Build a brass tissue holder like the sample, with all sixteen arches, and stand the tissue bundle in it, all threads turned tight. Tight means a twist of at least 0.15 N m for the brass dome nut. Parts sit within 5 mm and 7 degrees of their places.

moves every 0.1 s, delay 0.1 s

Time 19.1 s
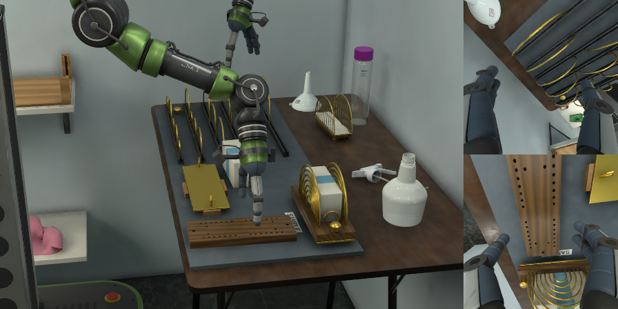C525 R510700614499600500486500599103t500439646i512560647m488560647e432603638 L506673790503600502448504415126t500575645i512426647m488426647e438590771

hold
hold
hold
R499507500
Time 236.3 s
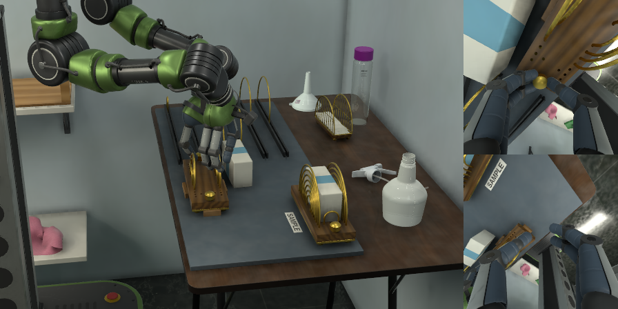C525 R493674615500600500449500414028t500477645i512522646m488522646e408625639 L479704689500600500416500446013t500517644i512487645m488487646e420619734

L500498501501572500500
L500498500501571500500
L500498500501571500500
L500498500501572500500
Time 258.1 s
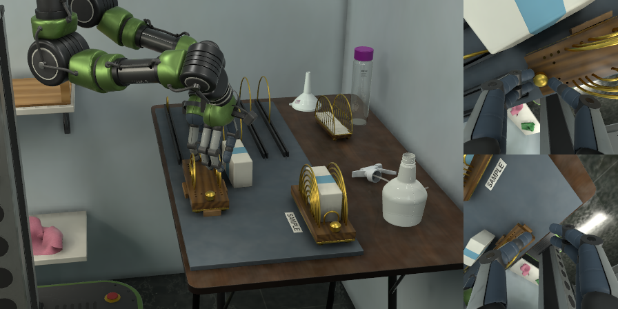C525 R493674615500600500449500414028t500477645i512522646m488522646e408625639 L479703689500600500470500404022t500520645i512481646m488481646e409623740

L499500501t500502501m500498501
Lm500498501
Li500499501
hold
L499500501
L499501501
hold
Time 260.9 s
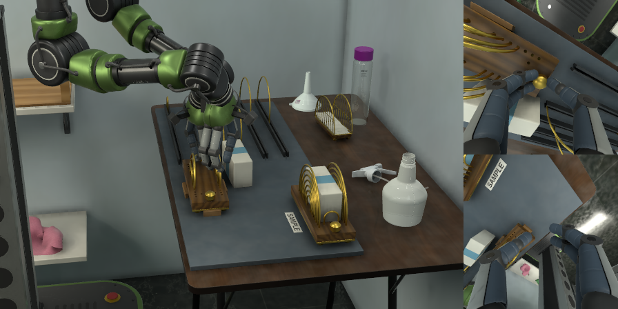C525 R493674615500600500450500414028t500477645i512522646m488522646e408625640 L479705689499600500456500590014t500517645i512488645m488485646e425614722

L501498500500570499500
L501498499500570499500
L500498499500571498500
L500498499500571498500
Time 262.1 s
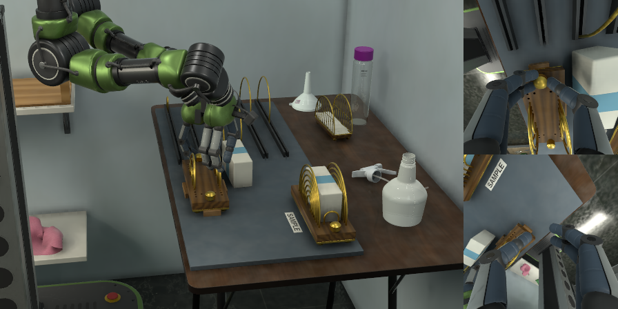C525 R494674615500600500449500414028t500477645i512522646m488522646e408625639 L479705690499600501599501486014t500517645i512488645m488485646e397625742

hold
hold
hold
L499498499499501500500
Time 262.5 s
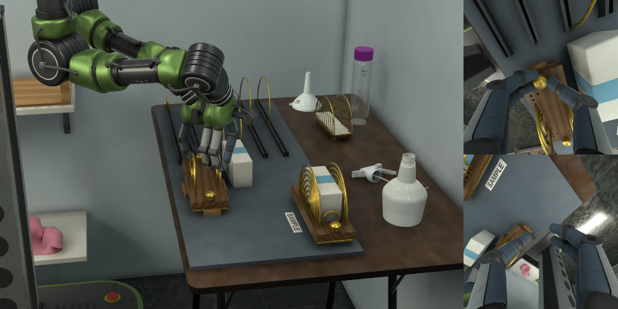C525 R493674615500600500449500414028t500477645i512522646m488522646e408625639 L479705690500600501596500471014t500517645i512488645m488485646e395625744

hold
hold
hold
hold
L498498498499490500500t500493498i500503499m500505498
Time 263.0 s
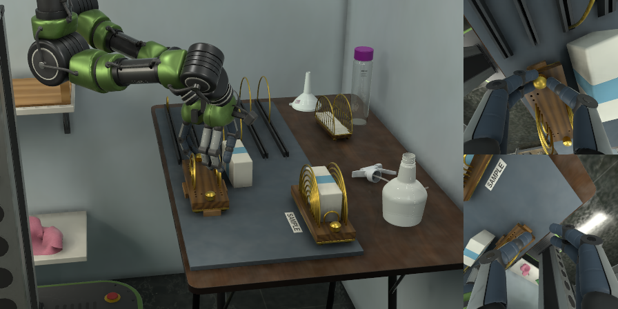C525 R493674615500600500449500414028t500477645i512522646m488522646e408625639 L479705690500600501595500470013t500517645i512488645m488485646e395625744

L498498498499479500500t500501500i500501500m500501500
L498498499499465500500t500502500i500498500m500499500
L498498498499454499500t500502500i500497500m500497500
L499499499500444499500t500502500i500496500m500496500
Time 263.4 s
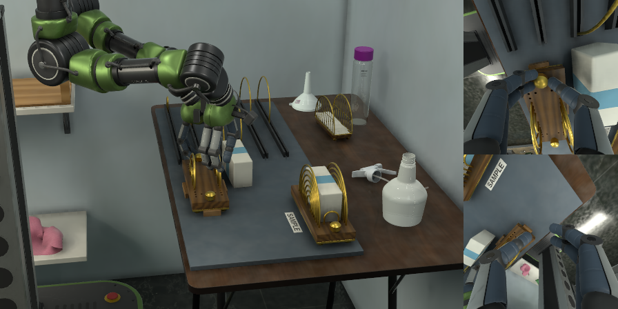C525 R493674615500600500449500414028t500477645i512522646m488522646e408625639 L479704690499600500600501494018t500520645i512486645m488484646e396625743

L500499499500438499500
L501499500500434499500
L501498500500433499500t500500499
L500498500501433499500
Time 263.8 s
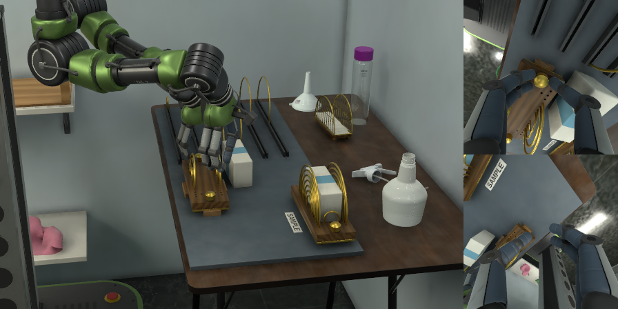C525 R493674615500600500449500414028t500477645i512522646m488522646e408625639 L479705689500600499581501558023t500522645i512483645m488480646e403624736

L499498501501433500500i500498500m500499500
L499499501501433500500t500500501i500497501
L499499501501433501500t500500501i500497501m500499500
L500499501501433501500m500499500
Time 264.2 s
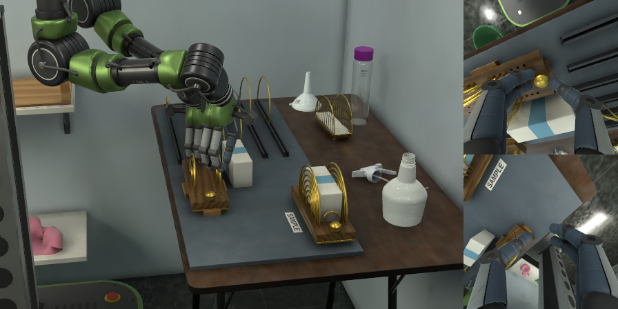C525 R493674615500600500449500414028t500477645i512522646m488522646e408625639 L479704689501600499519500598024t500522645i512481646m488480646e413620727

L500498501501433501500
L500498501500433500500
L499498502500434500500
L499499502500434500500
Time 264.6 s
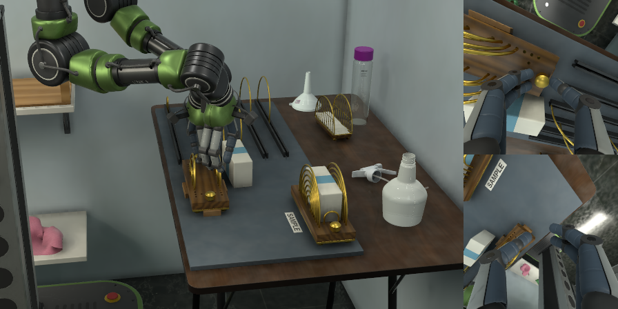C525 R493674615500600500449500414028t500477645i512522646m488522646e408625639 L479704689501600500447500585026t500522646i512480646m488479647e424615722

L499499502500436501500
L499499501500443501500i500499500
L499499501500452501500
L499499501500468501500t500501500
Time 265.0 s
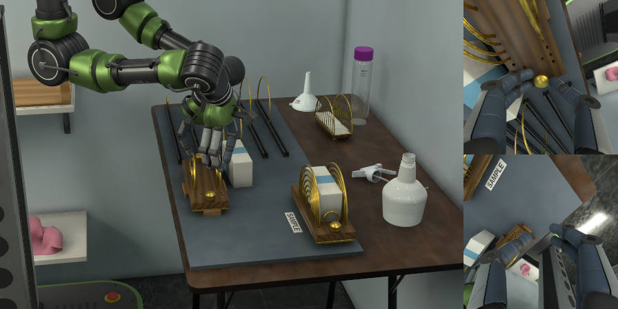C525 R493674615500600500449500414028t500477645i512522646m488522646e408625640 L479704689500600500405500532026t500522646i512480646m488479647e428613724

hold
Li500499500
hold
hold
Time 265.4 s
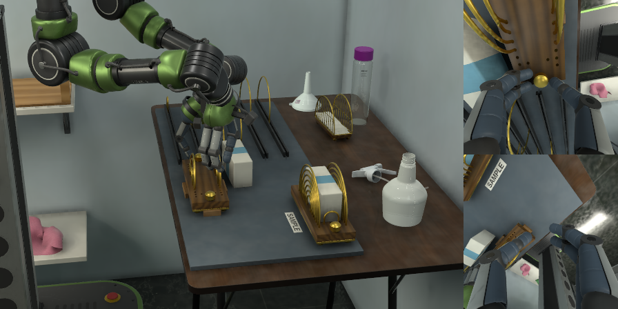C525 R493674615500600500449500414028t500477645i512522646m488522646e408625639 L479704689499600500401499511027t500523646i512479646m488479647e428614726

hold
L498500501t500495500i500504500m500505500
L498501501
L498502501t500495500i500504500m500505500
Lt500499500i500504500m500505500
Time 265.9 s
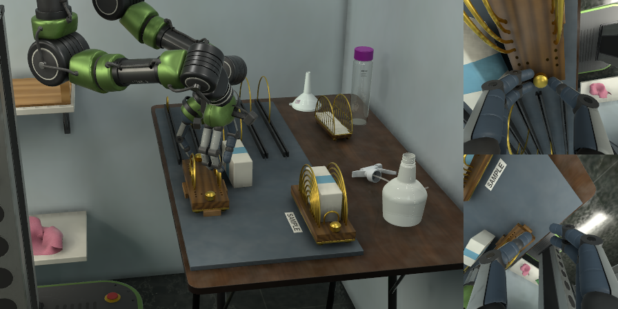C525 R493674615500600500449500414028t500477645i512522646m488522646e408625639 L479705689499600500401499511020t500519646i512482646m488483647e428614727

Li500504500m500505500
L499500501500501499500i500504500m500499500
L499500501500507500500i500504500
L498500501500515500500i500505500m500499499
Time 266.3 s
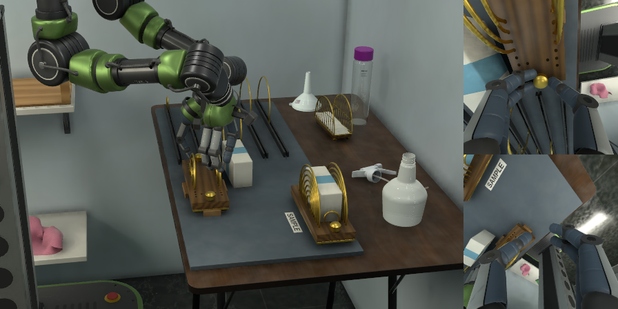C525 R493674615500600500449500414028t500477645i512522646m488522646e408625639 L479705689500600500401500512018t500519646i512486646m488484647e428614726

L499499501500522500500t500494498i500503499m500506499
L499499501500527500500t500484493i500511495m500513495
L499499501500529500500t500475488i500518491m500519492
L499499501500530500500
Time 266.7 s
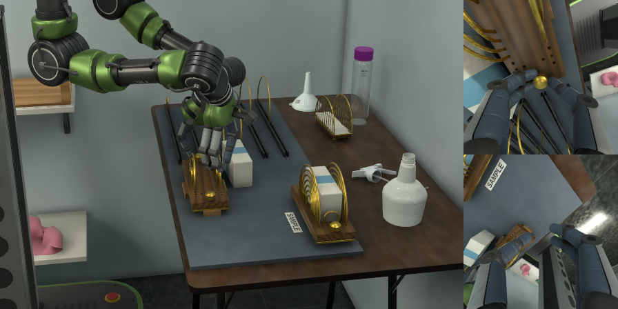C525 R493674615500600500449500414028t500477645i512522646m488522646e408625639 L479705689500600500406500535014t500518645i512487646m488486646e428613725

L499499501500530500500t500481492i500513494m500514495
L499498500500530500500
L499498500500531499500t500480491i500515493m500515494
L499498500500531499500t500478489i500518492m500517492
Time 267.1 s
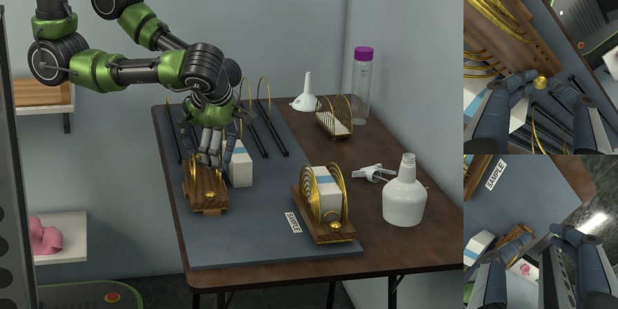C525 R493674615500600500449500414028t500477645i512522646m488522646e408625639 L479705689500600500423500564012t500516644i512488646m488487646e428613723

L499498500500531500500t500476489m500518492
L499498500500530500500
L499498500500530500500
L499498500500530500500
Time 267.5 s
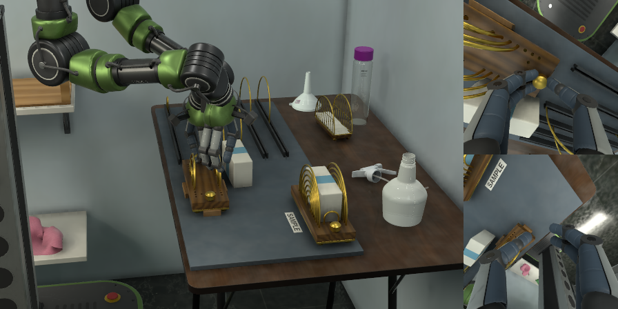C525 R493674615500600500450500414028t500477645i512522646m488522646e408625640 L479705689500600500449500586011t500516644i512488646m488488646e425614722

L499498500501525500500
L498498500501519500500
L498498500500513500500
L498498500500511500500i500519491m500516493
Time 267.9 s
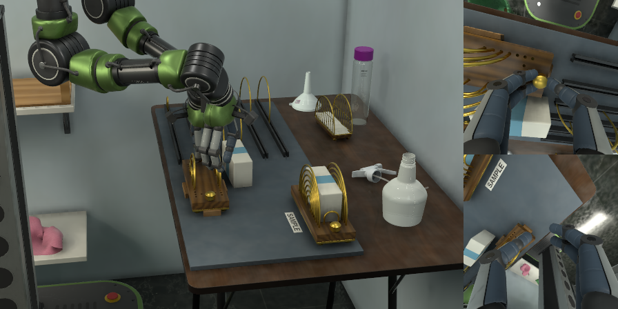C525 R493674615500600500449500414028t500477645i512522646m488522646e408625640 L479705690500600501474499596011t500516644i512487646m488489645e422615722

L498498500500511500500
L498498500500511500500
L498498500500511500500
L498498500500510500500
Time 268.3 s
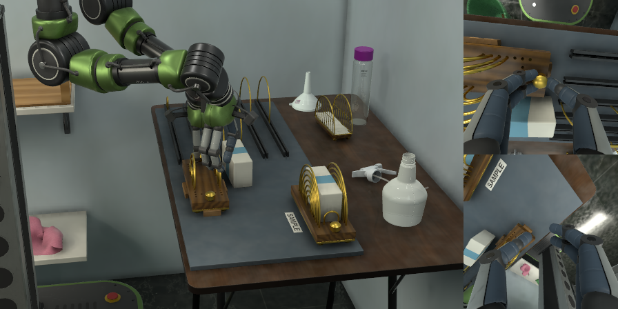C525 R494674615500600500449500414028t500477645i512522646m488522646e408625640 L479705690500600500485500599011t500516645i512487646m488489645e420616723

L498498500500510500500
L497498500500511500500
L497498500500511500500
L497498500500511500500
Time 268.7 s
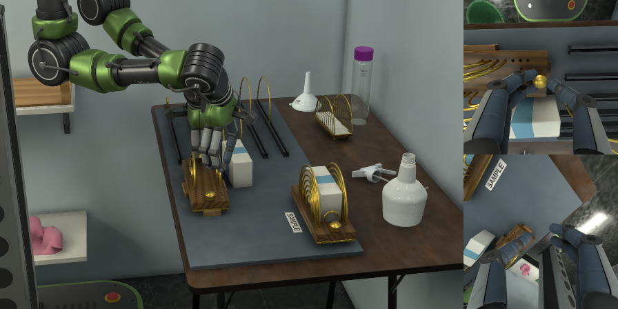C525 R494674615500600500449500414028t500477645i512522646m488522646e408625640 L479705690500600501496499600011t500516645i512486646m488490645e419617723

L499499501500497500500
Li500521490m500514493
hold
hold
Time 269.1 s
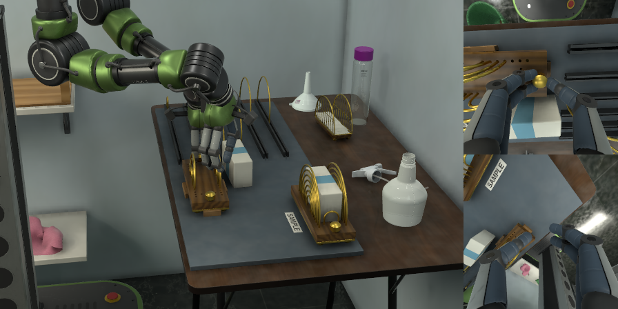C525 R493674615500600500449500414028t500477645i512522646m488522646e408625640 L479705690500600501495499600011t500516645i512486646m488489645e419617723

hold
L498499501500508500500
L498499501500516500500
L498499500500523500500
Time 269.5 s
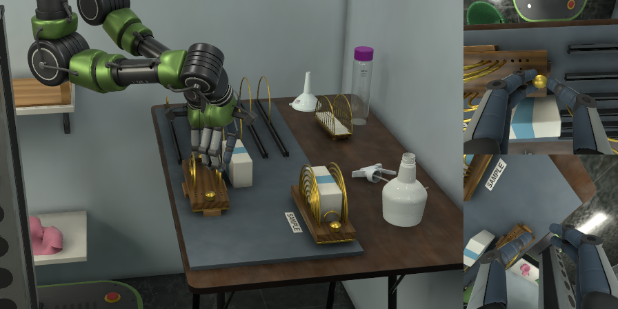C525 R493674615500600500449500414028t500477645i512522646m488522646e408625639 L479705690500600500498500600011t500516645i512486646m488489645e419617723

L498499500500525500500
L498499500500520500500
L497499501t500477489i500524489m500511495
hold
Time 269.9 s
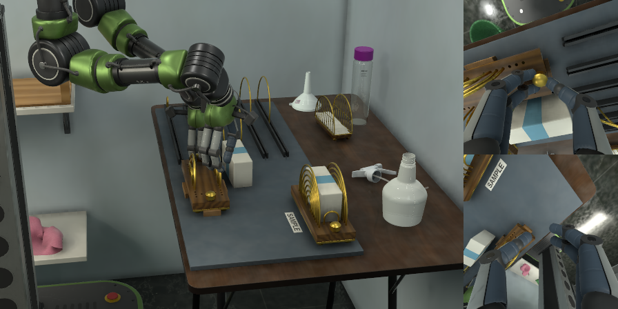C525 R494674615500600500449500414028t500477645i512522646m488522646e408625640 L480705689499600500522500598010t500515644i512484646m488493644e415619725

hold
hold
L498499501500508499500
L498499501500516499500t500478489i500525488m500508496
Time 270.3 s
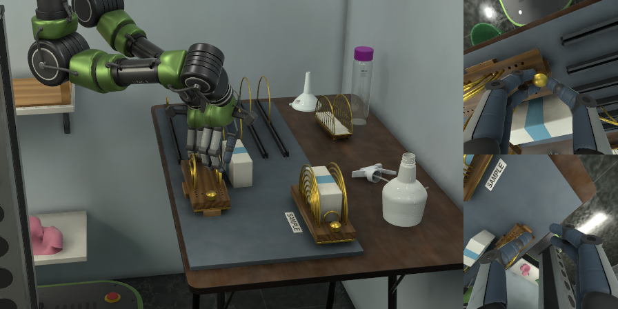C525 R493674615500600500449500414028t500477645i512522646m488522646e408625640 L479705689499600500524500597009t500515644i512484646m488493644e415619726

L498499501500523499500
L498499502500526500500
L498499502501520500500i500527487m500506497
hold
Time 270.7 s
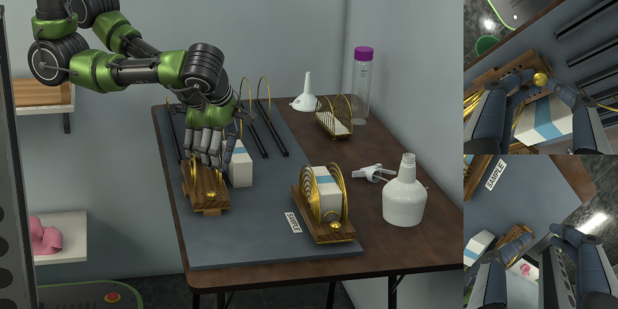C525 R493674615500600500449500414028t500477645i512522646m488522646e408625640 L480705689500600500546500589009t500515644i512483646m488495644e412620728

Lm500504498
hold
hold
L499499501500500500500
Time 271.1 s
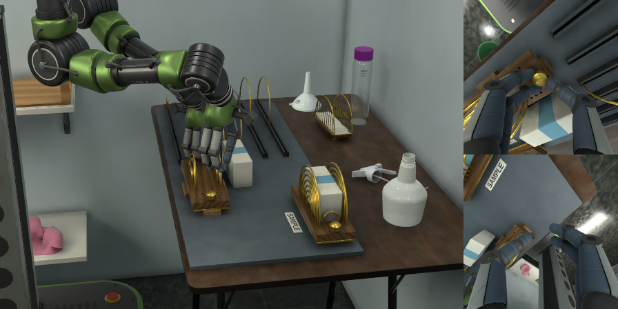C525 R493674615500600500449500414028t500477645i512522646m488522646e408625640 L480705689500600501551500586009t500515644i512483646m488495644e410621729

hold
hold
Li500529486m500503499
L499499501500500500500
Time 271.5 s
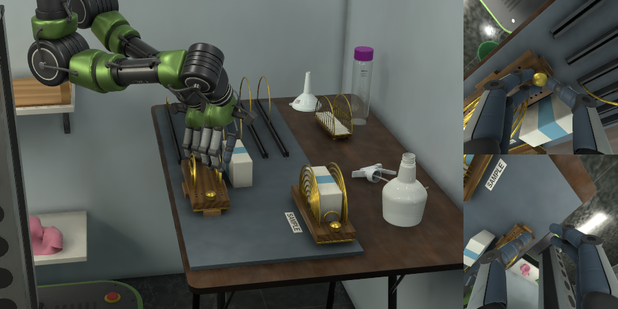C525 R493674615500600500449500414028t500477645i512522646m488522646e408625640 L480705689499600500551500586009t500515644i512483646m488495644e411621729

hold
hold
hold
Lt500480490i500526488m500502498
Lt500490496i500514495m500501499
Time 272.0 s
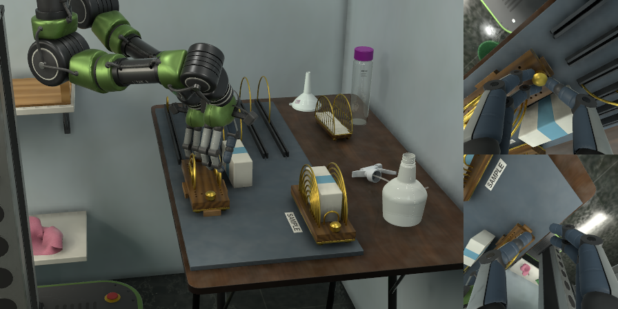C525 R493674615500600500449500414028t500477645i512522646m488522646e408625639 L480705689499600500550500587009t500515644i512483646m488495644e411621729

Lt500501500i500500501m500499500
Lt500502500i500499500m500499500
Lt500503500i500498500m500497500
L498500501t500503500i500497499m500496500
Lt500505500i500496499m500487501
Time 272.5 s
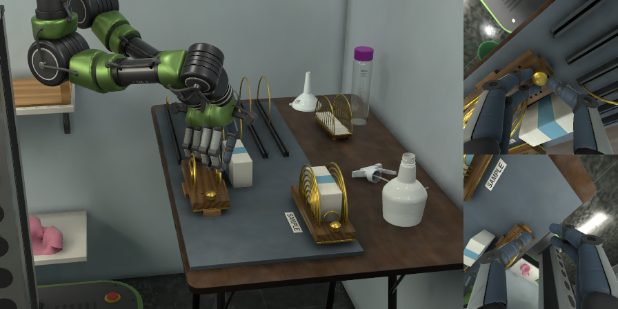C525 R493674615500600500449500414028t500477645i512522646m488522646e408625639 L480705689499600500550500586013t500518644i512480647m488494644e411621729

Lt500504501i500496500m500483502
Li500499501m500482503
Lm500492502
Lt500501500i500501500m500499501
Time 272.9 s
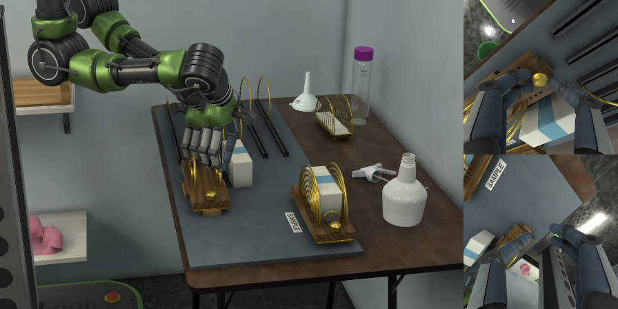C525 R493674615500600500449500414028t500477645i512522646m488522646e408625639 L480705689499600501551500586027t500522645i512477646m488479646e411621729

Li500501500
hold
Lm500502500
Lm500502500
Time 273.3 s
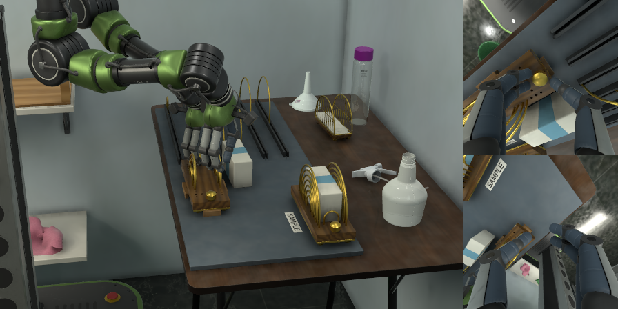C525 R493674615500600500449500414028t500477645i512522646m488522646e408625639 L480705689499600500551500586029t500523645i512478647m488477647e411621729

L499497501t500496500i500505500m500505500
L498488502500502499500m500505500
L497476503500501499500
L497464508499496499500t500498499i500503499m500502499
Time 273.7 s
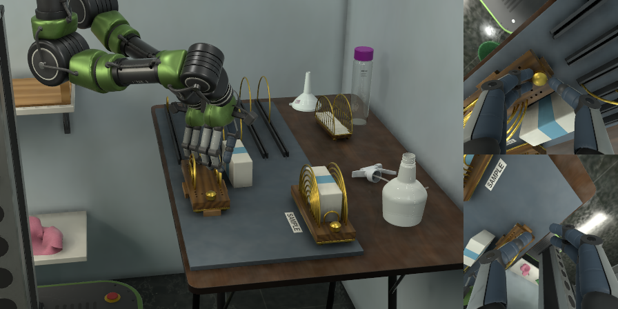C525 R493674615500600500449500414028t500477645i512522646m488522646e408625639 L480704689499600500551500586023t500520645i512480647m488481647e410621729

L497460515498488500500t500491497i500509497m500508498
L496468529496476502500t500486495i500512496m500512496
L495480541494464503500t500503501i500499500m500499500
L494491550492456503500t500506503i500495502m500495502
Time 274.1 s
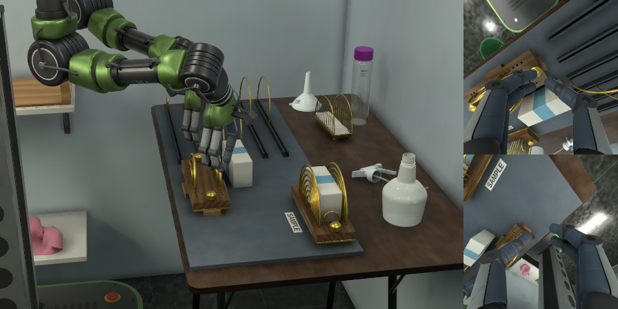C525 R493674615500600500449500414028t500477645i512522646m488522646e408625639 L479693693500600498542502591007t500512642i512488645m488488645e407622734

L494497553491453502500
L494500554491452500500
L493500554492452499500
L493500554492453497500i500499500
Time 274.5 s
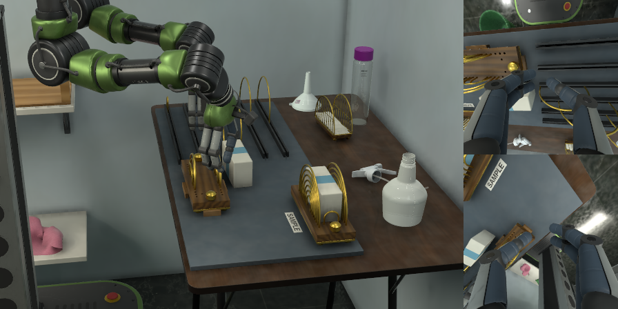C525 R493674615500600500449500414028t500477645i512522646m488522646e408625639 L477691709501599488493512599017t500518645i512484646m488484647e403624741

L492501553491453495500
L492501553492453494500
L492501553492452493500
L493501553494452494500
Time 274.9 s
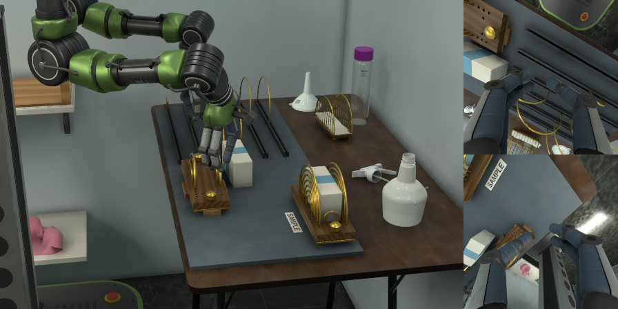C525 R493674615500600500449500414028t500477645i512522646m488522646e408625639 L475691726514597482444523580018t500518645i512483647m488483647e394625747

L493501552495452495500
L493501552496452495500
L493502551497452493500
L492505551498452492500
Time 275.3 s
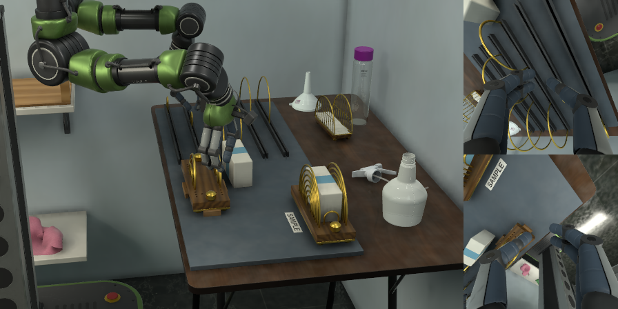C525 R493674615500600500449500414028t500477645i512522646m488522646e408625639 L473692743529595487413532538018t500518645i512483647m488483647e386625749

L493511548499455492500
L494523536500466494500
L496534522501479496500
L498537510
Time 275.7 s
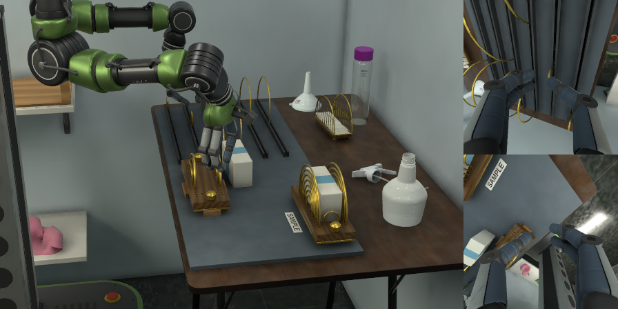C525 R493674616500600500449500414028t500477645i512522646m488522646e408625639 L471695759539592503408539492018t500518645i512483647m488483647e380625747

L499532503
L499521501500499500500
hold
hold
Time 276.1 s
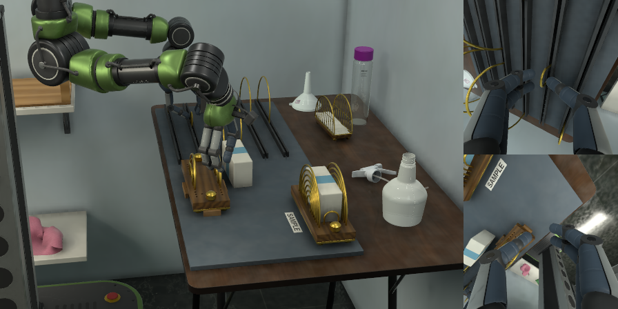C525 R494674616500600500449500414028t500477645i512522646m488522646e408625639 L470706762540591507410541485018t500518645i512483647m488483647e381625747

hold
hold
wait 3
L500499499
hold
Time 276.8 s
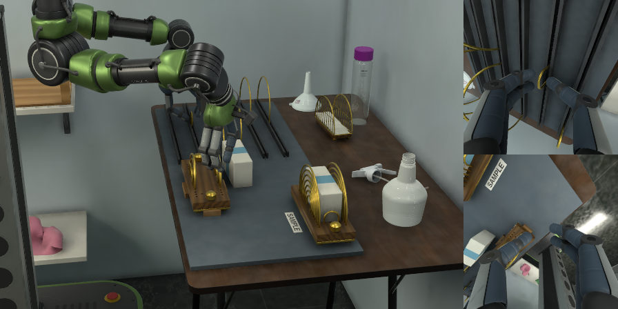C525 R493674616500600500449500414028t500477645i512522646m488522646e408625639 L470707762540591507410541484018t500518645i512483647m488483647e382625748

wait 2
Lt500499500i500501500m500501500
L499500499t500495500i500505500m500505500
L499500498
Lt500495500i500505500m500505500
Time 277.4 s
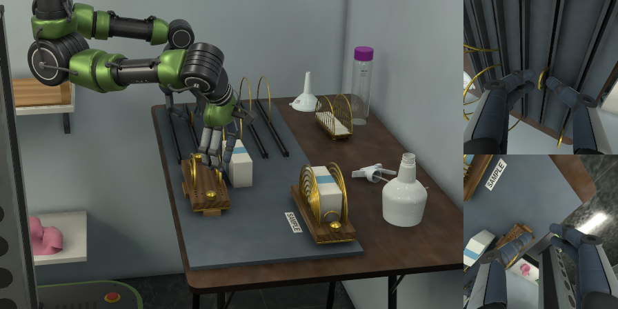C525 R493674615500600500449500414028t500477645i512522646m488522646e408625639 L470707761540591507410541484015t500517645i512484647m488484647e382625748

Lt500495500i500505500m500505500
Lt500495500i500505500m500505500
Lt500495500i500505500m500505500
Lt500495500i500505500m500505500
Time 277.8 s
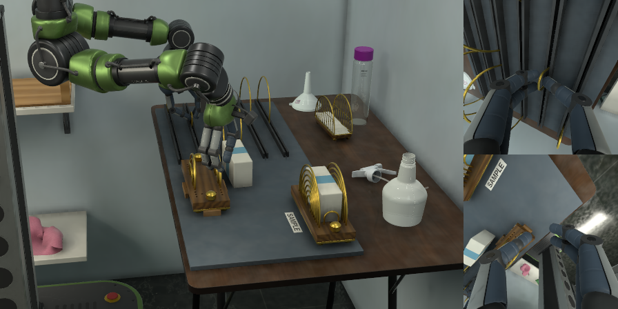C525 R493674615500600500449500414028t500477645i512522646m488522646e408625639 L470707761540591507410541484003t500510646i512490647m488491647e382625748

L500499500t500498499i500502499m500502499
L500494500t500497499i500503499m500503499
L499488500t500497499i500503499m500503499
L499476498500501499500
